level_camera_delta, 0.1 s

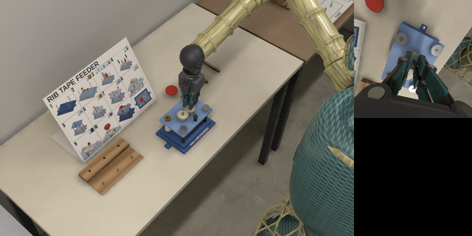R 56 1334 1150, 0 100 0, 85 0 -53, 13. Base. Camera 1486, 0 78 63, 100 0 0

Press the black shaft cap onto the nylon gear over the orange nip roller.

R499505499500500500487 B500500500
